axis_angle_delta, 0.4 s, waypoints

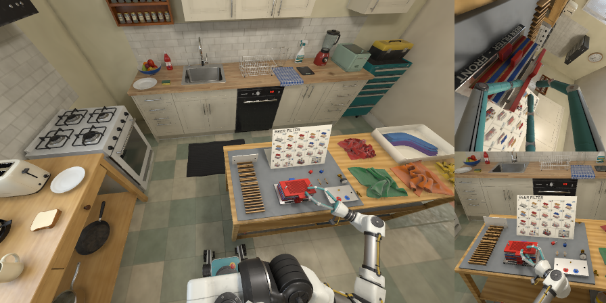R 388 -531 130, 72 68 -10, 7 7 99, 32, tips 0 -26 199, 17 11 199, -18 11 199. Base. Camera 86 -21 997, 60 -6 -79, -11 -99 -1

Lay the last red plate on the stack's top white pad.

position: -1.5 -1.4 -0.6; rotation: -0.66 0.75 0.01 6.0; gripper: 3.7; thumb: 0.0 -0.5 0.1; index: 0.1 0.0 0.0; middle: -0.1 0.0 0.0
